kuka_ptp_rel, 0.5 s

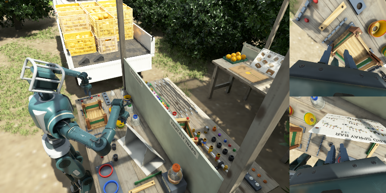R joints 95 71 -80 116 -86 92 21, 423 -304 329, 18 8 -98, 40 -92 0, 16. L joints 113 71 -121 118 -88 78 -114, 387 328 215, 0 0 -100, 37 -93 0, 40. Torso joints 492. Base. Camera -19 -1171 1297, 47 64 -61, 81 -59 0

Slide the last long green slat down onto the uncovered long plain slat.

R: PTP_REL {A1 -2.42, A2 12.49, A3 2.21, A4 -10.63, A5 -2.27, A6 1.38, A7 -7.82}
